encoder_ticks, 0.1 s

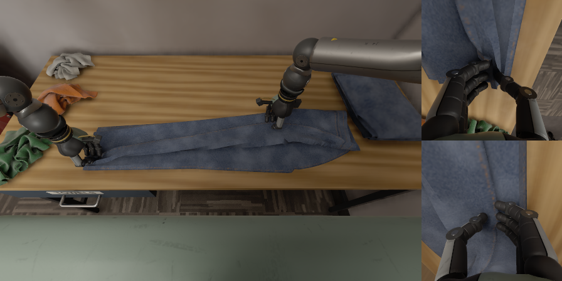R joints 92 38 -116 87 -66 3 140, 559 -254 806, -1 0 -100, 100 0 -1, 14, tips 0 -17 145, 23 14 147, 0 15 147, -23 15 147. L joints 99 77 -121 112 -68 -7 123, 403 432 816, 0 0 -100, -100 1 0, 10, tips 0 15 145, 23 -13 147, 0 -13 147, -23 -13 147. Torso joints 721. Base. Head 0 60. Camera 121 1 1431, 49 0 -87, 0 -100 0
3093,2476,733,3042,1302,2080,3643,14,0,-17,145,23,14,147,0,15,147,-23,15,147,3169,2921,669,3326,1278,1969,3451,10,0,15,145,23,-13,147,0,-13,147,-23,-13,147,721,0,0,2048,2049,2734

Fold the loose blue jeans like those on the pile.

3093,2476,733,3042,1303,2080,3643,0,0,-11,145,23,8,147,0,11,146,-23,10,147,3169,2921,669,3325,1278,1969,3451,1,0,10,145,23,-7,147,0,-8,147,-23,-8,147,721,0,0,2048,2049,2734
